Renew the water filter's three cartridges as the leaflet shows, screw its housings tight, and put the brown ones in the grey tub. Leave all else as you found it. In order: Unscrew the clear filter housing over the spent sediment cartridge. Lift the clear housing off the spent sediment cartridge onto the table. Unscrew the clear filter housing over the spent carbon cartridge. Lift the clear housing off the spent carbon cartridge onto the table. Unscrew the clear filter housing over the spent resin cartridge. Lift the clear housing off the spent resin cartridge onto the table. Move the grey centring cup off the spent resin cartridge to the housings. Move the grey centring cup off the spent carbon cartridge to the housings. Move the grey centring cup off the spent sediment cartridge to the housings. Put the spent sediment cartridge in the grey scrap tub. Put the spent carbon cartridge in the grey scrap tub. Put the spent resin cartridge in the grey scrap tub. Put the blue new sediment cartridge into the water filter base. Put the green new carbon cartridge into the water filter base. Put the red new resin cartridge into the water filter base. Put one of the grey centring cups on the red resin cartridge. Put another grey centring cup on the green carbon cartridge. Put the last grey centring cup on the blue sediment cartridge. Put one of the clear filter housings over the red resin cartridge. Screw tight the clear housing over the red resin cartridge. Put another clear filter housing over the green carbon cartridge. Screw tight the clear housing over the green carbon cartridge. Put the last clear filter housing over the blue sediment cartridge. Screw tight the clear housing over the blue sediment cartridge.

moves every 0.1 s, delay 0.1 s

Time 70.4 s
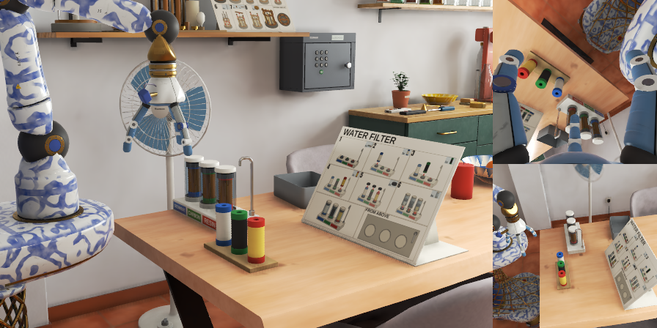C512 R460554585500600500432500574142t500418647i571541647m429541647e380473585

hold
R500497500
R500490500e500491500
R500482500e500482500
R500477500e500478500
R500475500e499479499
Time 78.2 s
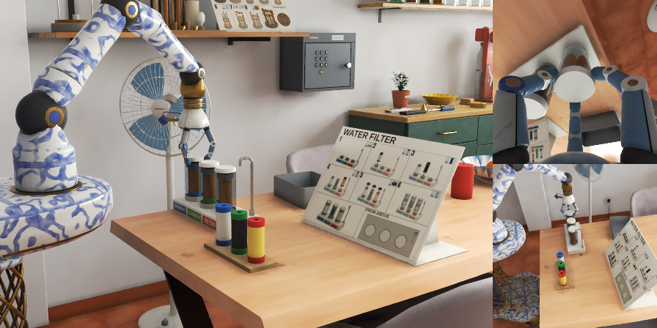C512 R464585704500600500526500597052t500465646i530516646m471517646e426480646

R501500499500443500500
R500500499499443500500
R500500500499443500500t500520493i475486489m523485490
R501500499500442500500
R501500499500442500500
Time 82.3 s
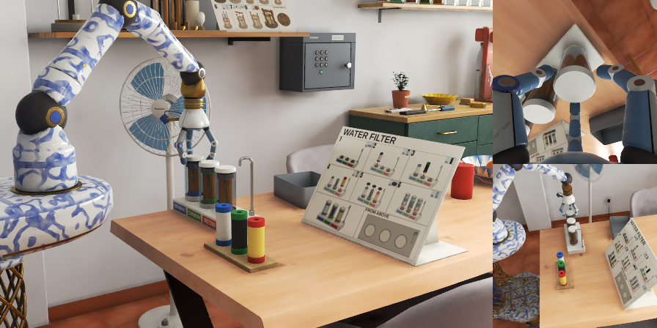C512 R465585704499600500579500561069t500458646i536521646m463522647e422479649

R500500500500557500500
R500500500500557500500
R500500500500557499500
R500500499500557499500
R499500499500556500500
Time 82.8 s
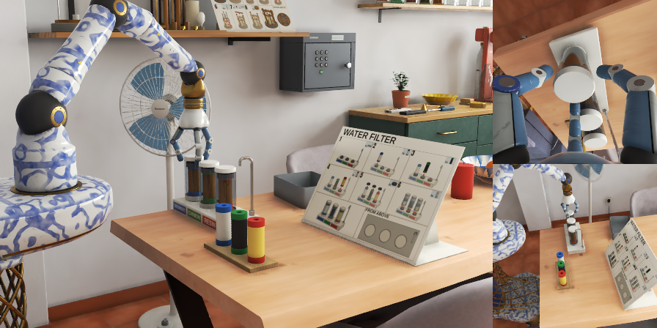C512 R465585704500600501590500457069t500458646i536521646m463522647e415480654

R500500500500556500500
R500499500500557500500
R500499500500558500500
R500500500500557500500
R500500500500557499500
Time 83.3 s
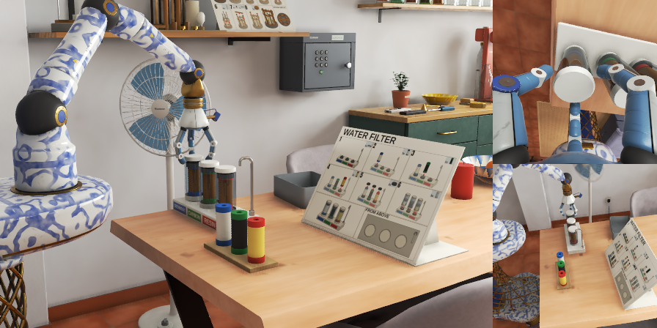C512 R465585704500600500502500400069t500458646i536521646m463522647e409482660

R499500500500557499500
R499500500500553500500
R500500500500532500500
R501500500500511500500
hold
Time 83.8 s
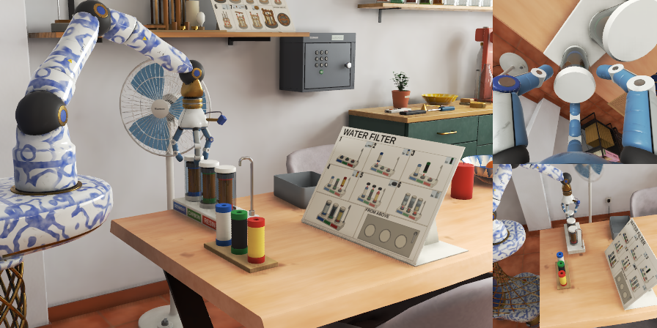C512 R464585704500600500427501431069t500458646i536521646m463522647e404485664

hold
Rt500503500i498498500m503498500
R499499500500499500500t500508500i493496500m507495500
Rt500503500i496497500m505497499
R500500500500499500500t500514496i481489494m519489494
Rt500503500i498499500m503498500
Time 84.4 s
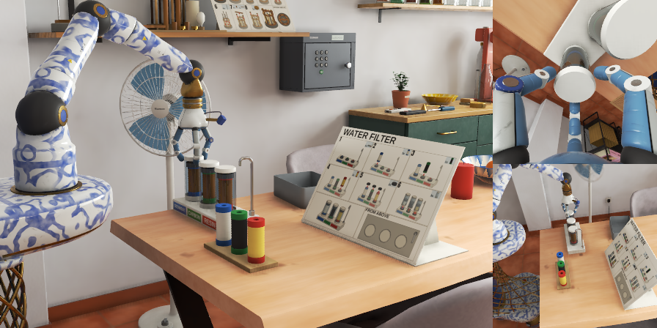C512 R464585704500600500427501431058t500463646i532518646m468518646e404485663

R501500500500495500500t500501500i498499500m502499500
R500499499500475500500t500514496i481489493m519489493
R500500499499453500500t500527489i467480482m535481481
R501500500500444500500t500533485i461477475m540478475
R501500500500443500500t500531486i464478477m539480477
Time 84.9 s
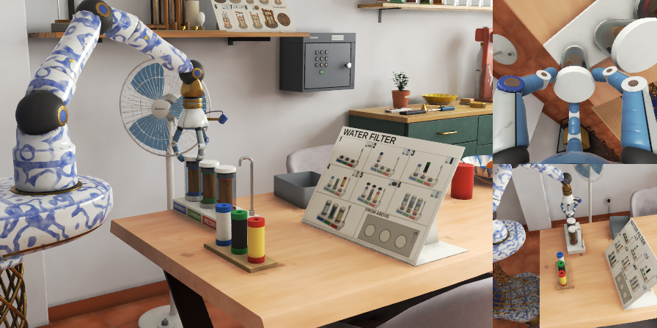C512 R464585704500600500469500405052t500466646i529517646m470516646e408483660

R501500500500443500500t500529488i465478479m537481479
R501499500500442500500t500528488i467479480m536482480
R501500499500442500500t500527489i467479481m535482481
R501500499500442500500
R501500500500443500500i468479482m535482482
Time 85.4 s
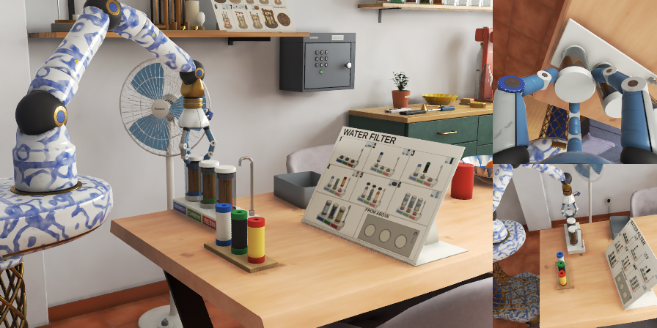C512 R464585704500600500571500429052t500466645i529517646m470516646e414480655

R501500500500443500500
R501500500500443500500
R501500500500443501500
R501500500500443501500t500526489i468480482m533483482
R501500500500443500500
